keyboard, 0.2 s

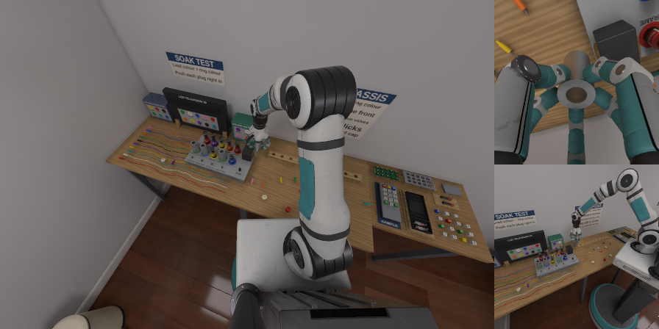R 60 698 577, 1 100 0, 11 0 99, 33, tips 0 -23 146, 22 -7 146, 14 20 146, -15 20 146, -24 -8 146. Base. Camera 912, 0 84 55, 100 0 0

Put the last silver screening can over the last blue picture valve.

> a48 r6 s3 q1 x14
